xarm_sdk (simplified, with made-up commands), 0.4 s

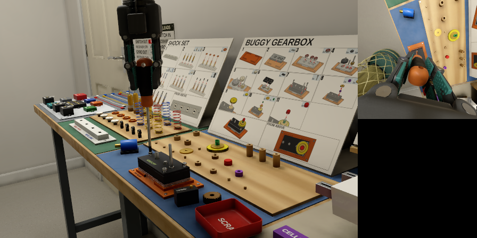R 730 -16 198, 0 1 -100, 60 -80 0, 30. Camera 213 -556 291, 73 64 -24, 65 -76 -6
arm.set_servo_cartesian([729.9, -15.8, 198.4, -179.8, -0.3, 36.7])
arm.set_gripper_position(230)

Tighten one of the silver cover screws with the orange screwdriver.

arm.set_servo_cartesian([729.8, -15.7, 196.1, -180.0, -0.3, 30.2])
arm.set_gripper_position(160)
